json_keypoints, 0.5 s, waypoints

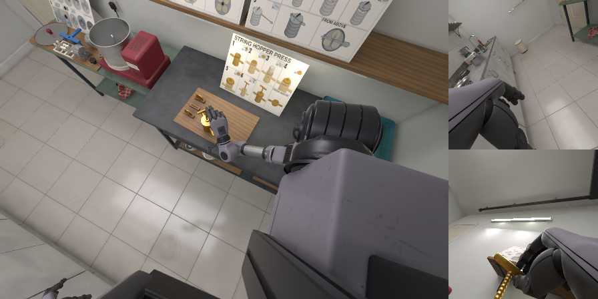R 389 -417 211, 66 -74 -11, 10 -5 99, 8, tips 15 34 124, 21 57 126, 5 56 125, -12 42 56, -28 39 51. L 592 424 151, 0 0 -100, -100 0 0, 96, tips 15 12 123, 26 -105 124, 5 -106 125, -16 -106 122, -40 -102 103. Base. Camera 178 -49 892, 11 -29 -95, -94 -34 0
{"right": {"points": [309.5, -327.4, 223.9, 387.2, -415.9, 197.1, 390.1, -417.4, 224.7], "thumb": [15.0, 34.1, 124.0], "index": [21.3, 57.4, 125.6], "middle": [5.0, 56.3, 125.1], "ring": [-11.7, 41.8, 55.9], "little": [-27.6, 39.4, 51.1]}, "left": {"points": [592.3, 423.9, 270.8, 534.3, 423.9, 150.8, 650.3, 423.9, 150.9], "thumb": [15.0, 12.0, 123.1], "index": [25.9, -105.4, 124.4], "middle": [5.0, -106.2, 125.3], "ring": [-16.1, -106.3, 121.7], "little": [-39.7, -102.0, 103.2]}, "base": [0.0, 0.0, 0.000]}

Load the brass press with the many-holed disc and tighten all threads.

{"right": {"points": [338.8, -302.3, 222.8, 387.4, -409.7, 198.6, 389.2, -411.5, 218.4], "thumb": [17.1, 50.5, 118.3], "index": [20.2, 48.4, 122.1], "middle": [5.0, 46.3, 121.1], "ring": [-11.7, 42.8, 55.9], "little": [-27.6, 40.4, 51.1]}, "left": {"points": [592.5, 424.7, 271.2, 534.5, 424.8, 151.2, 650.5, 424.7, 151.2]}, "base": [0.0, 0.1, 0.000]}
